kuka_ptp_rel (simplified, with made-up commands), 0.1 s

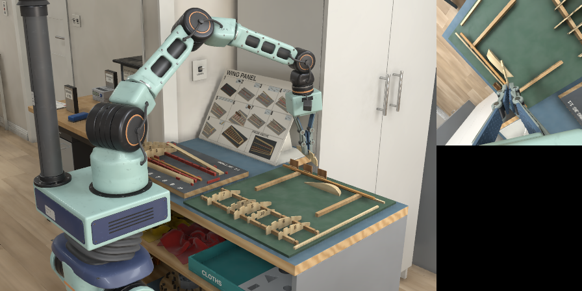R joints -21 55 -42 70 37 60 -86, 682 -23 128, 13 -4 -99, -90 42 -13, 2. Torso joints 430. Base. Camera -592 -1081 701, 62 72 -33, 76 -65 -1

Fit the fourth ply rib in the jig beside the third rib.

PTP_REL {A1 -3.38, A2 -0.66, A3 -1.30, A4 2.22, A5 0.46, A6 -0.16, A7 4.36}
GRIP(0.0)
